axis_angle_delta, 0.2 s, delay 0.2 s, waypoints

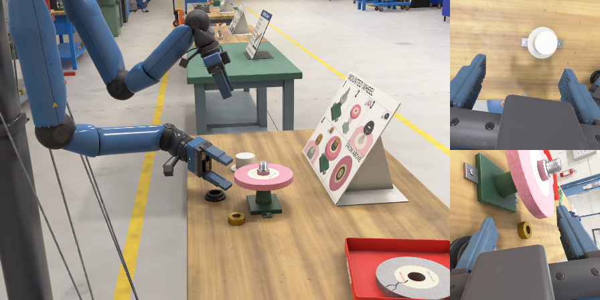R 511 -203 78, 70 -66 -27, 3 -35 94, 76. L 540 92 230, 36 -10 -93, -12 -99 6, 94. Base. Camera 444 -1521 597, 5 94 -33, 100 -6 -3

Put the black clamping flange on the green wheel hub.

right position: -0.6 0.1 -0.4; rotation: 0.78 0.18 -0.60 17.3
left position: 0.0 0.0 -0.1
base: 0.0 0.1 0.0
